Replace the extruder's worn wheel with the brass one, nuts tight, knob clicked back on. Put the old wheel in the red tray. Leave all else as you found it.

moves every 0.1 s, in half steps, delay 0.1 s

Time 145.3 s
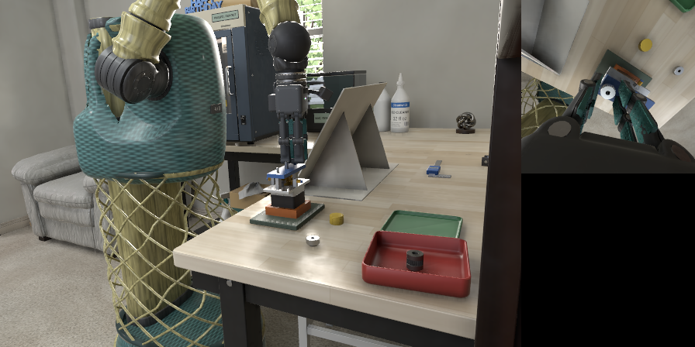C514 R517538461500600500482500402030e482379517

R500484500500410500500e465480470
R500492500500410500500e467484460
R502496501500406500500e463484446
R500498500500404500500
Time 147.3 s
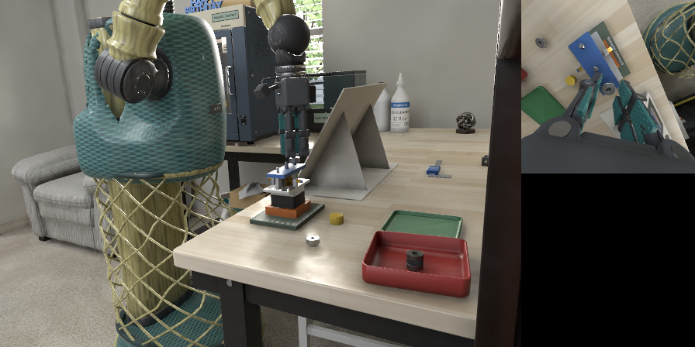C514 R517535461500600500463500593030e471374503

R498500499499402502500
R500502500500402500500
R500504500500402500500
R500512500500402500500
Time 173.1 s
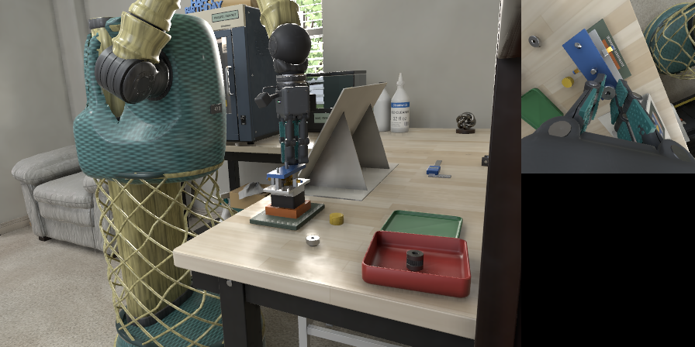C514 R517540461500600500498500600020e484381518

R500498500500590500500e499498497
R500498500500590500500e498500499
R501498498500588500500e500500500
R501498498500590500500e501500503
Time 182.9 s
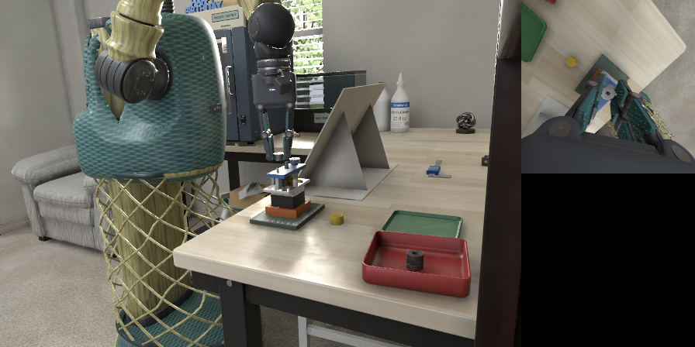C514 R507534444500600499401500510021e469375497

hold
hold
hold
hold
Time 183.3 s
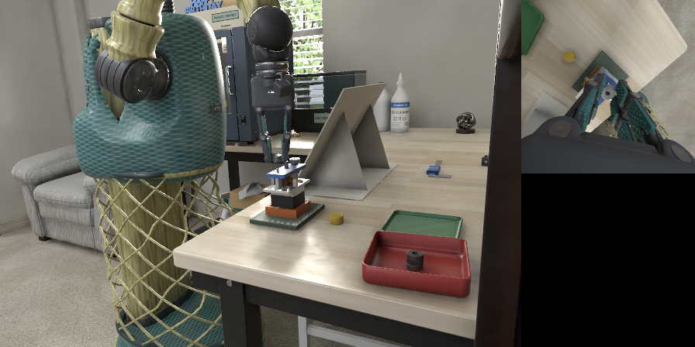C514 R507534444500600500400500510021e469375497

hold
R500500500
R502504501
R502508501e515506507
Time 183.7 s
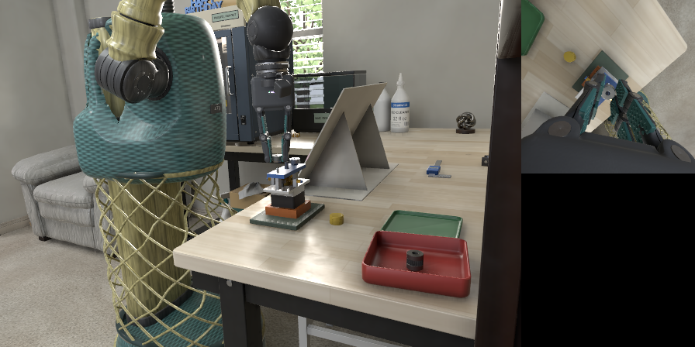C514 R507534444500600500400500510021e469375497

R500510500e520508511
R499510502e517508507
R501510503e515508507
R500510500e515508505
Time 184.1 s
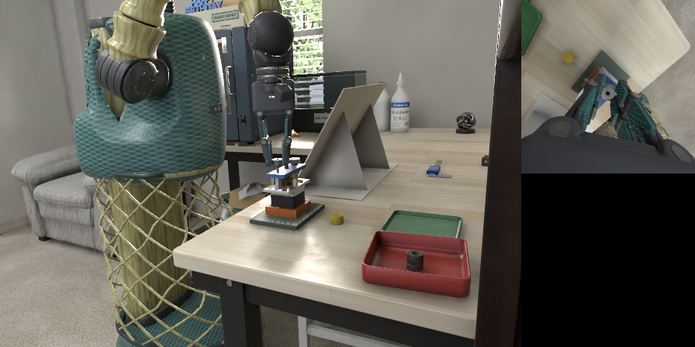C514 R507537444500600500400500510021e473377499

R500510500e515508505
R500510500e516506503
R502510501
R502508501
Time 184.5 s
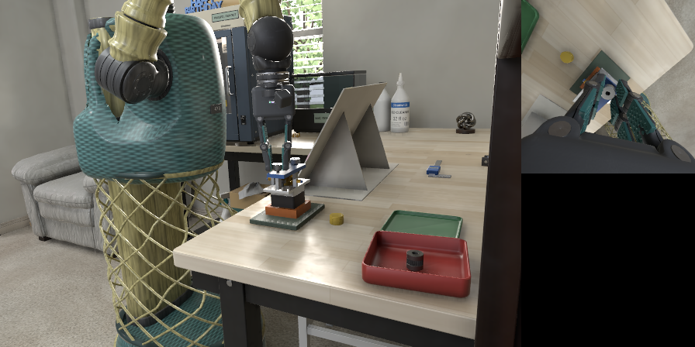C514 R507539444500600500400500510021e476378499

R500500500
R502500501
hold
hold
hold
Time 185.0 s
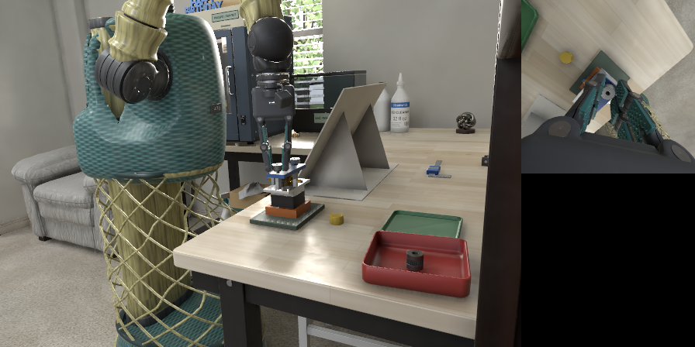C514 R507539444500600500400500510021e476378499

hold
R502500501500538500500
R501502503500578500500
R501502503498592499500
R501502503498592499500
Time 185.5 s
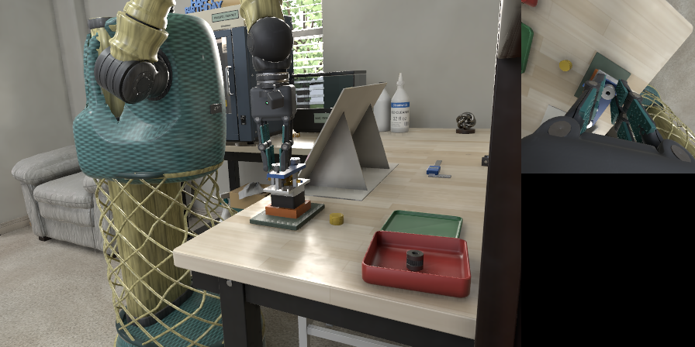C514 R507539444500600500411500545021e483381507

R502502501500590500500e534520538
R502502501500590500500e515508513
R502502501500590500500e505502504
R502502501500590500500e502502501
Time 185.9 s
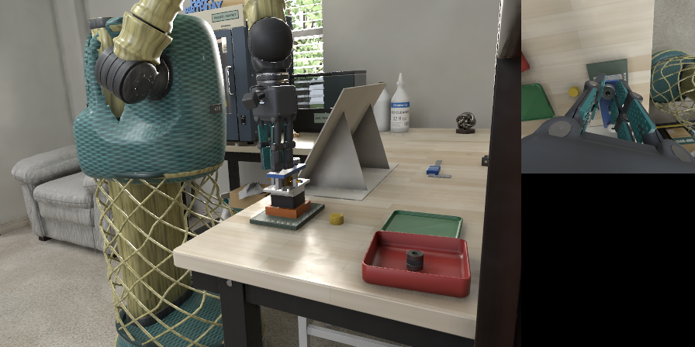C514 R507539444500600500459500591021e488384513

R502502501500590500500e497498495
R502502501500590500500e498498493
R504502501501590498500e501500498
R504502501499590497500e502502501
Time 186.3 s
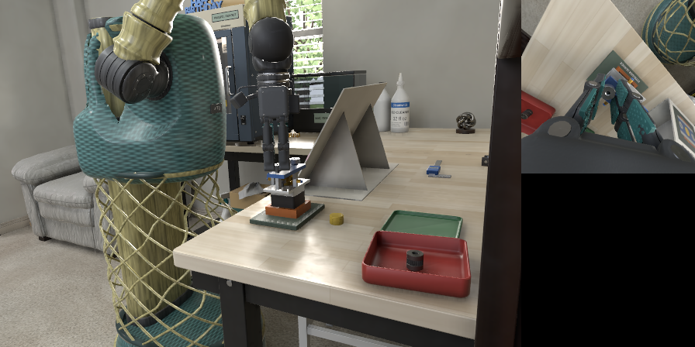C514 R507539444500600500525500597021e488384513

R504502501500590500500e502502501
R503502499500590500500e495498490
R503502499500590500500e494498492
R503502499501590498500e501500496
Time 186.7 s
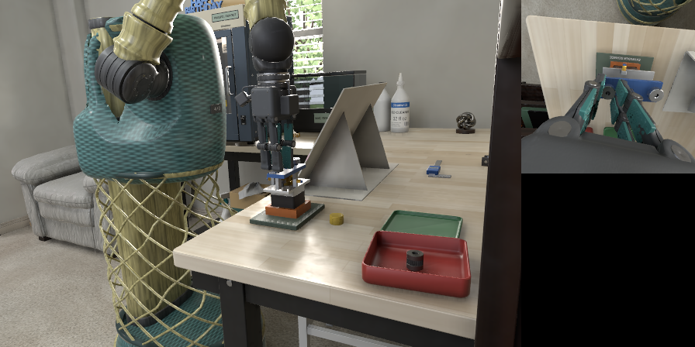C514 R507539444499600500580501560020e488384512

R503502499499590497500e504502501
R503502499498592499500e502502501
R503502499500590500500e501502498
R503502499501590498500e496498492
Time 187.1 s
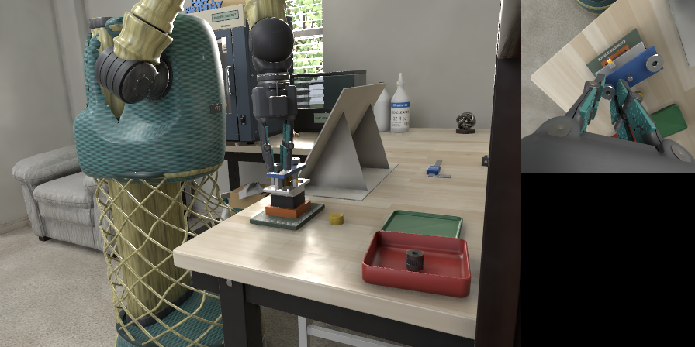C514 R507539444499600500600501496020e488384513

R503502499498590499500e496498492
R503502499500590500500e498498493
R503502499501590498500e501500496
R503502499498590499500e502502501
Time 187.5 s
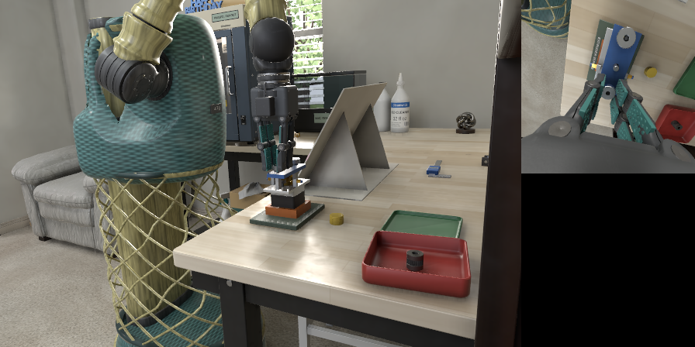C514 R507539444500600501576501435020e488384513

R503502499498590499500e501502498
R501502498501590498500e499500497
R501502498501590498500e499500496
R501502498498590499500e497498495
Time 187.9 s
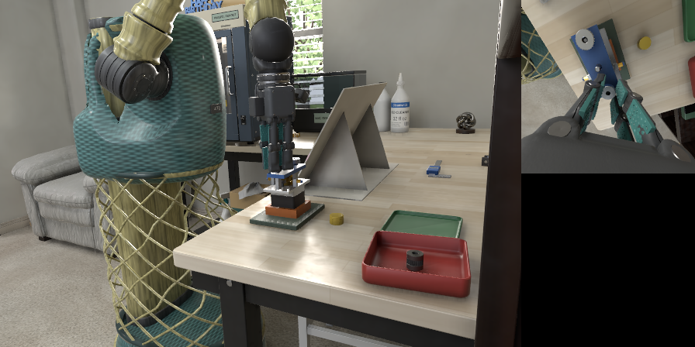C514 R507539444500600501518501402020e488384513

R501502498500590500500e495496490
R500502500500586500500e501502498
R500502500498556499500
hold
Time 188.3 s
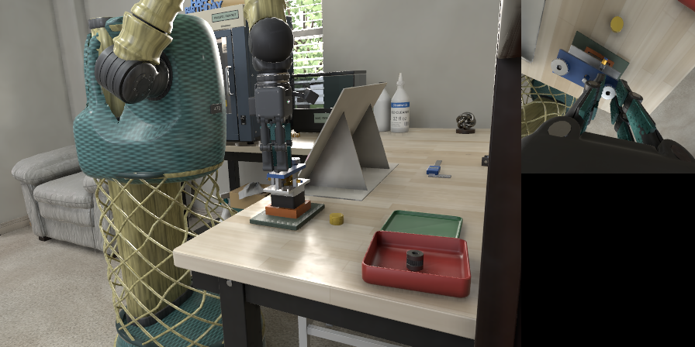C514 R507539444500600500456500410020e489384513

R500502500500504500500
hold
R500500500
hold
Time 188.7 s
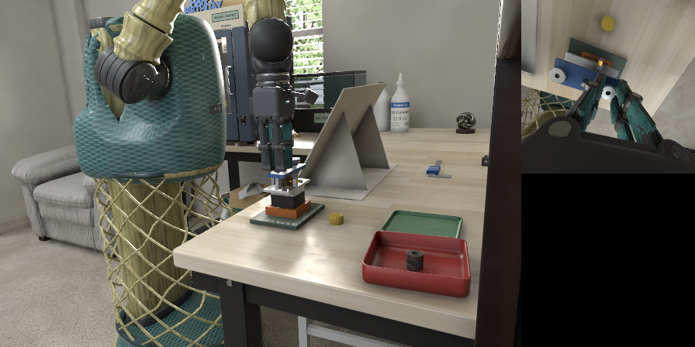C514 R507539444500600500453500412020e489385514

hold
hold
R500500500500500500510
hold
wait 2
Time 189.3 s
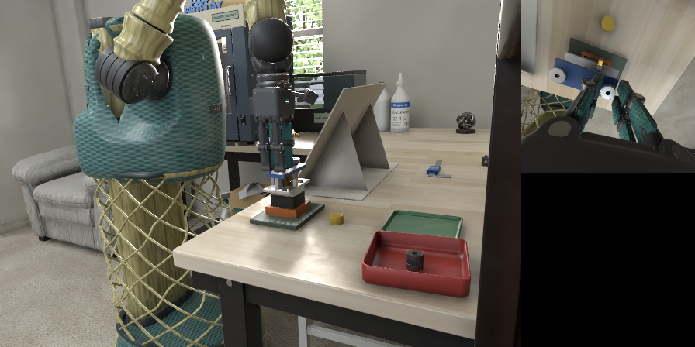C514 R507539444500600500453500412031e489385514

hold
hold
R500490500500462500500e474484483
R500482500500422500500e448468465
R500482500500402500500e439464449
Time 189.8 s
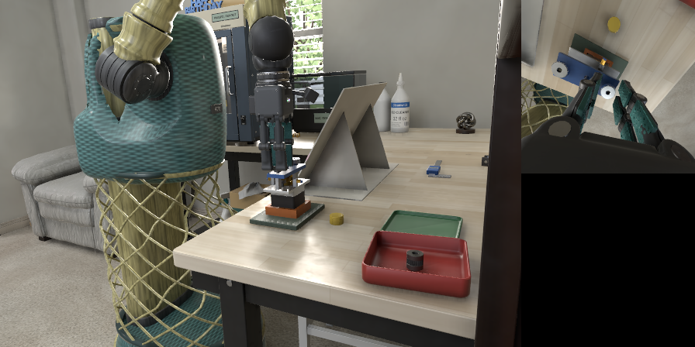C514 R507537444500600500479500402031e484381510

R500488500500392500500e435468439
R502496501500388500500e437476434
R499500502500388500500e441482435
R500500500500394500500e462490456
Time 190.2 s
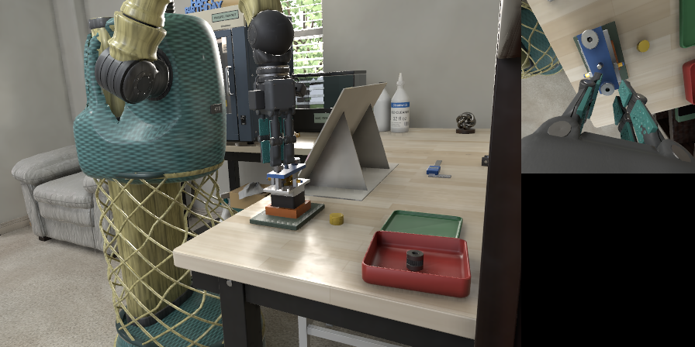C514 R507536444500600500558500419031e470376496

R500498500500396500500
R501498503499398502500
R501500503500400500500
R500500500500400500500
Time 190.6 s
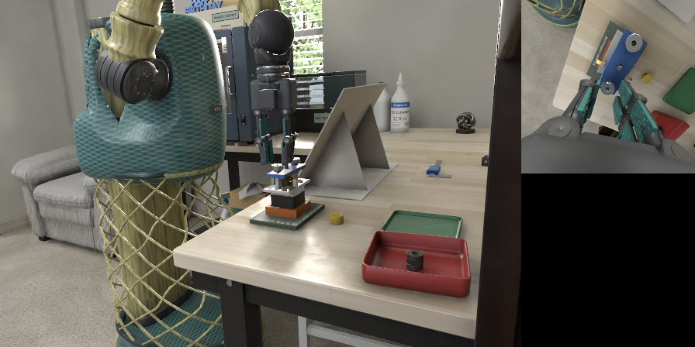C514 R507536444500600500599500484030e468375493

R498500499500398500500
R500500500500398500500
R502498501500398500500
R500498500500398500500
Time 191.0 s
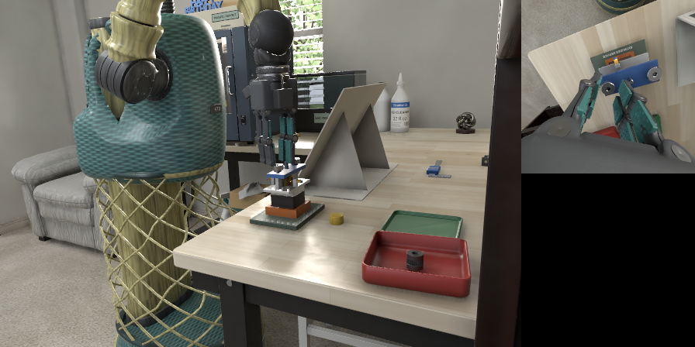C514 R507535444500600500582500558030e468375493

R499500502500398500500
R499500502500398500500
R500500500500398500500
R500500500500400500500
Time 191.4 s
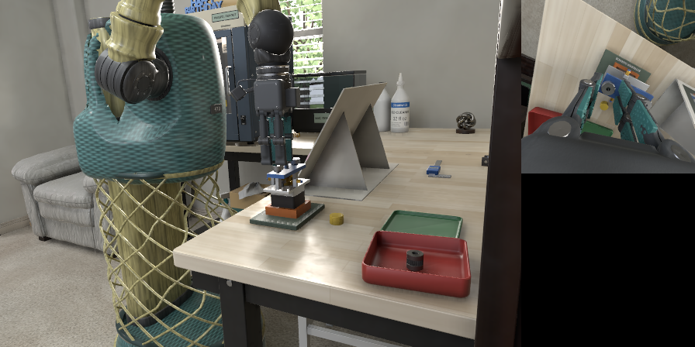C514 R507535444500600500518500598030e467375493

R500500500500400500500
R500498500500396500500
R500500500498396499500
R499504502498400499500
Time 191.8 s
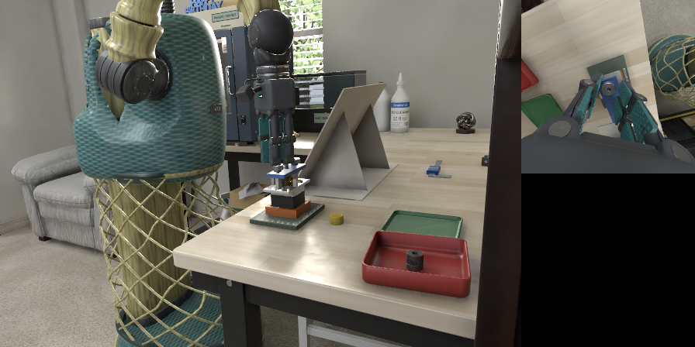C514 R507535444500600500444500583030e467375493

R499510502499402502500
R500516500499404502500
R502518501500424500500
R500510500500464500500
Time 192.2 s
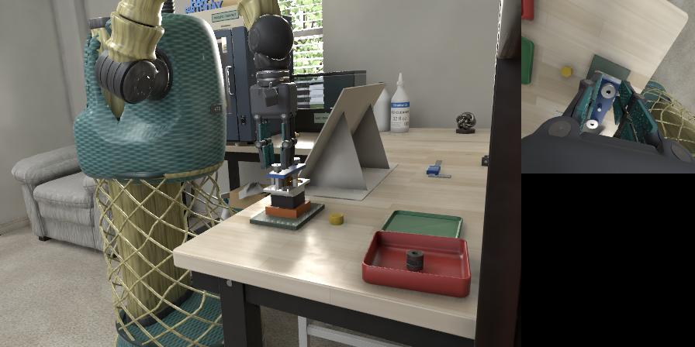C514 R507539444500600500405500530030e469376491

R500502500500490500500
hold
hold
R500500500500502500482
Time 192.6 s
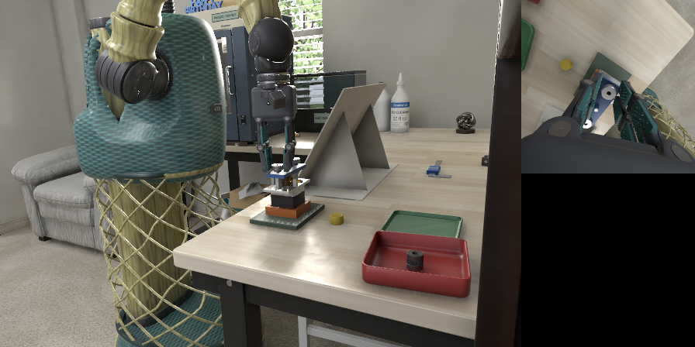C514 R507539444500600500403500526031e469377491

hold
R499498502500500500500
hold
R500498500500516500500e522504524
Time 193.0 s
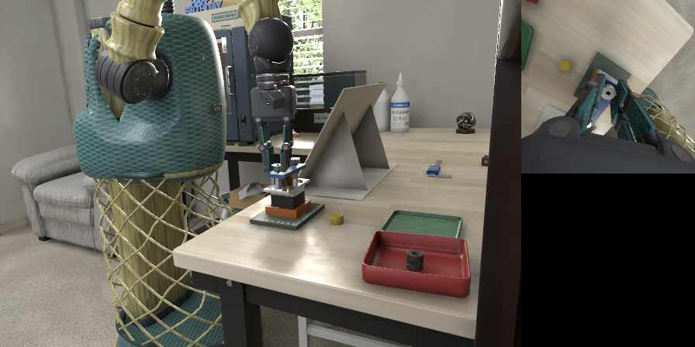C514 R507539444500600500403500526020e469377491

R500498500500552500500e554512561
R502498501500582500490
R502498501498598499500
R500498500498604499500
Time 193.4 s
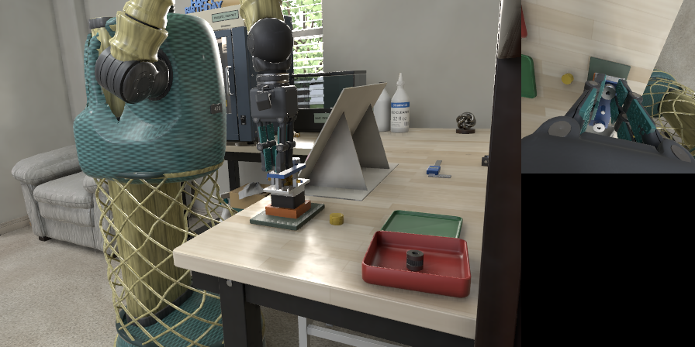C514 R507539444501600500431500572020e481380504

R502498501499600502500e556530566
R502498501499594502500e531518539
R502498501500592500500e510506514
R500498500500590500500e501500503
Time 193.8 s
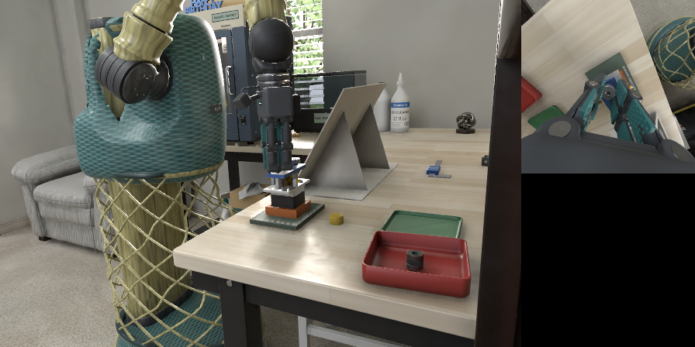C514 R507539444500600500496500600020e488384512

R500498500498590499500e498498499
R502498501498590499500e497498497
R502498501500592500500e498500499
R502498501500594500500e497500501
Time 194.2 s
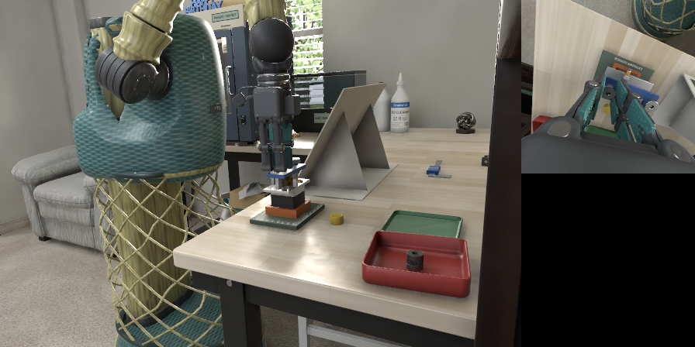C514 R507539444500600500561500579020e488384512

R502498501498594499500e501500504
R502498501498592499500e503500505
R502498501500592500500e499500502
R502498501500592500500e499500502
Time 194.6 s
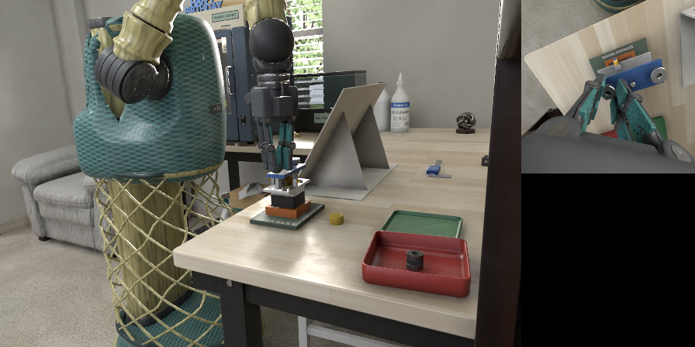C514 R507539444499600500598501521020e488384512

R502498501498594499500e498498499
R502498501498594499500e499498497
R502498501501594498500e498498499
R502498501501594498500e501502503
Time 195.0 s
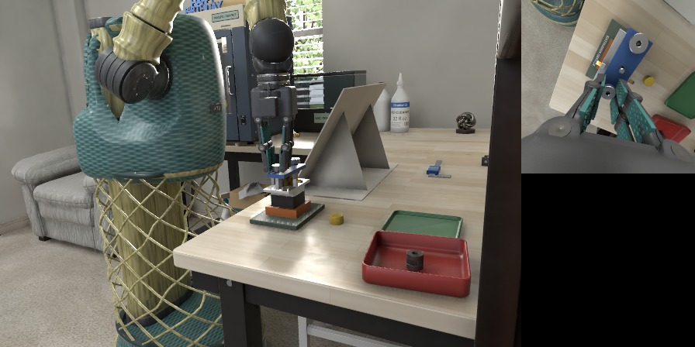C514 R507539444500600500588500452020e488384512

R502498501500596500500e501500504
R502498501498596499500e496498499
R502498501498596499500e495496496
R502498501500594500500e497498497
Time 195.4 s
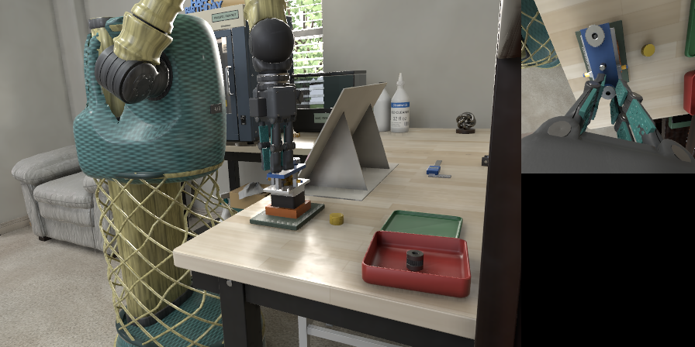C514 R507539444499600500534500406020e488384512

R502498501501594498500e499500502
R502498501499596497500e501500504
R502498501500596500500e498498499
R502498501500592500500e495496496
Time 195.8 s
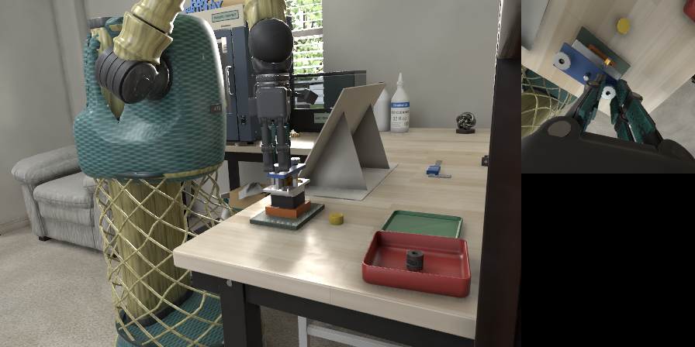C514 R507539444500600500463500407020e488384512

R502498501498582499500e499500502
R502498501500550500500
R502498501500516500500
hold
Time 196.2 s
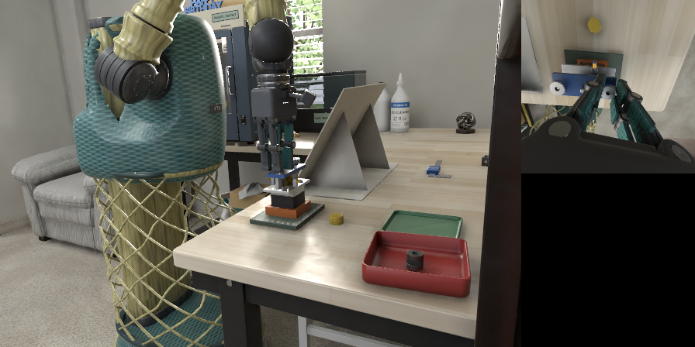C514 R507539444500600500430500428020e489384513

hold
R500500500500500500500
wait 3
R500500500500500500510
hold
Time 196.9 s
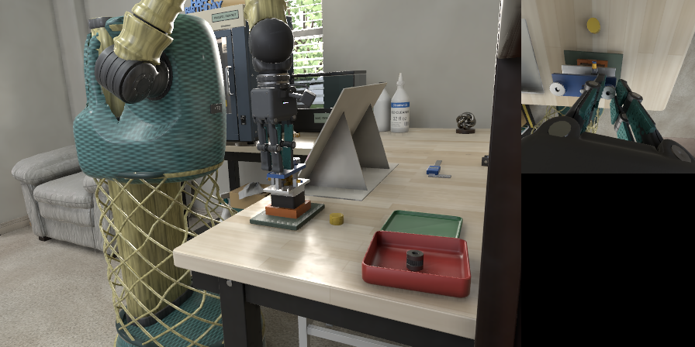C514 R507539444500600501430500429023e489384513

hold
hold
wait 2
R500488500498460499500e471480485
R502478501498420499500e444464465
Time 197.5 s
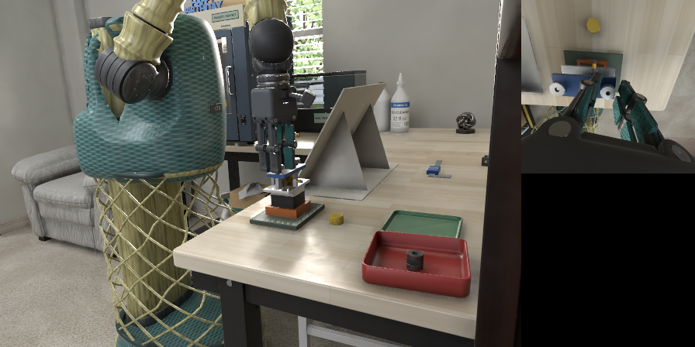C514 R507539444500600500439500421030e487383512

R500480500500398500500e433464447
R500488500502388501500e434470437
R500496500502386501500e436476431
R500498500500386500500
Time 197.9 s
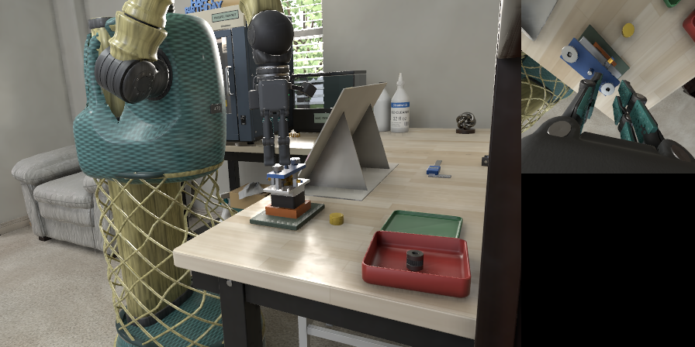C514 R507536444500600501516501401030e473376499

R499500502500392500500e468492462
R501500503500398500500
R502500501500400500500
R500498500500398500500
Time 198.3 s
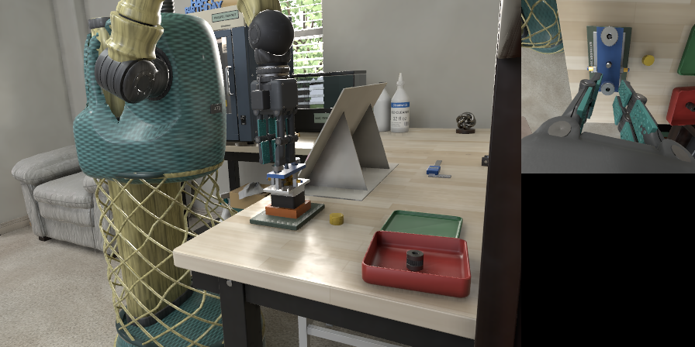C514 R507536444500600500582501442030e468375493

R500498500500400500500
R499500502500402500500
R499500502500400500500
R500500500500398500500
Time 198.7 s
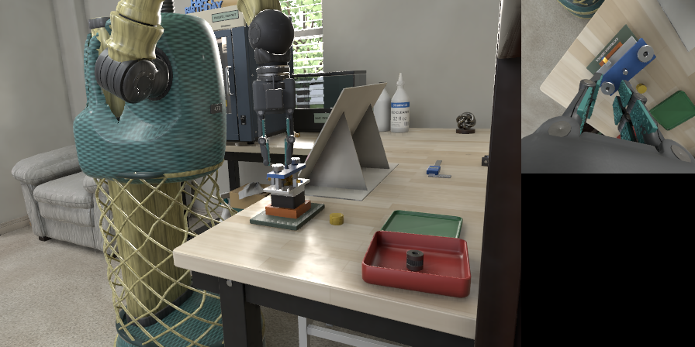C514 R507536444500600500599500515030e468375493

R500500500500400500500
R500500500500400500500
R500500500500400500500
R500500500500400500500
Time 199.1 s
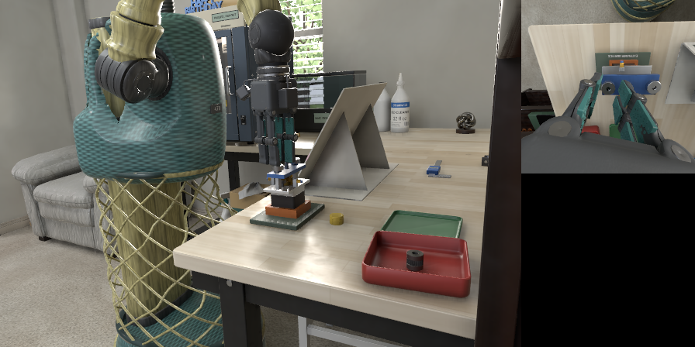C514 R507536444500600500562500579030e468375493

R500500500500400500500
R499498502500398500500
R499498502500398500500
R500500500500400500500
